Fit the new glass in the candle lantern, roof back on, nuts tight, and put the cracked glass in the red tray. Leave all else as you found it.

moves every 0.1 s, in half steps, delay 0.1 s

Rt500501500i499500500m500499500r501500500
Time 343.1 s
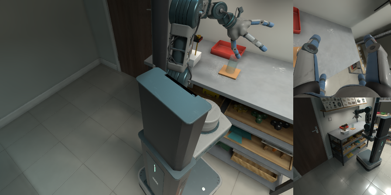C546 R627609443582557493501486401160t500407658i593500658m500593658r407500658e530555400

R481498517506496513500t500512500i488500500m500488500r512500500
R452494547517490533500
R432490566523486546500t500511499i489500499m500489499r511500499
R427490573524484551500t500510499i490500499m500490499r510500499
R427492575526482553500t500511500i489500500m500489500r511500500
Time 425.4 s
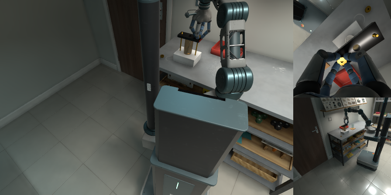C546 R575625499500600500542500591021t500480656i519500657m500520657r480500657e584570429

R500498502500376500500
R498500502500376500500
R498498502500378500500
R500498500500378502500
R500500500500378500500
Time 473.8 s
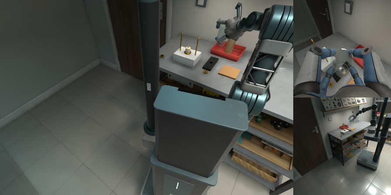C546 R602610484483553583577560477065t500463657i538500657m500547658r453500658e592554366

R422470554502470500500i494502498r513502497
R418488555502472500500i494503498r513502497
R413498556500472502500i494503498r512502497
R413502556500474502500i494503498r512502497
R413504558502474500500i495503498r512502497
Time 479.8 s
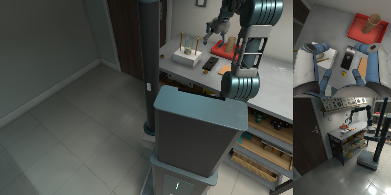C546 R598631493503592540544535417104t500439657i561500657m500562658r438500657e590557397

R519608495454534510500
R514602498460528507500
R512594498471520505500
R509564497483512503500
hold
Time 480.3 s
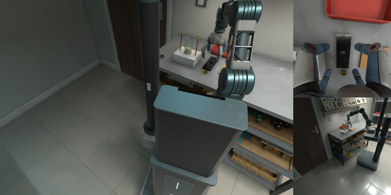C546 R602658492501600503518502402104t500439657i561500657m500562658r438500657e592568423

hold
hold
hold
R500528500t500501500i498500500m500499500r502500500
R500554502t500505500i493500500m500493500r507500500
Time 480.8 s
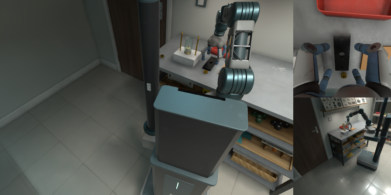C546 R603662491500600500516500401104t500439657i561500657m500562658r438500657e593569425

R500556502t500503500i497500500m500497500r503500500
R502538502t500504500i495500500m500495500r505500500
R500518500t500499500i501500500m500501500r499500500
R500506498t500499500
hold
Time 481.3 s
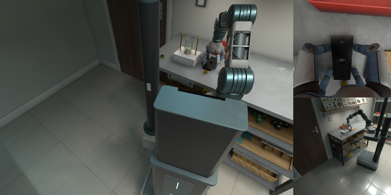C546 R603672492500600500516500401095t500443657i557500657m500557658r443500658e593573429

Rr499500500
hold
Rt500512500i488500500m500488500r512500500
hold
Rt500512500i488500500m500488500r512500500
Rt500503499i495500499m500496499r505500499
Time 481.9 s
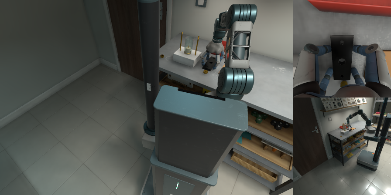C546 R603672491500600500516500401085t500448658i552500658m500552658r447500658e593573429

Rt500511497i482500496m500483496r517500496
Rt500518495i471500492m500471492r529500492
R500490500t500521495i468500491m500468491r532500491e501500492
R498470502i468500490r530500491e500496486
R496440501500488500500m500470491
R493410503500468500500
R489390506500452500500i469500491
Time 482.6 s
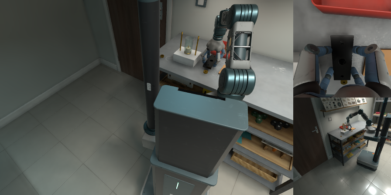C546 R602666491500600500519500402081t500450657i550500657m500550657r450500657e593571426

R487382506500446500500
R487382506500446500500
R487382506500448500500
R483384507498448500500
R476392510498446500500e488500510
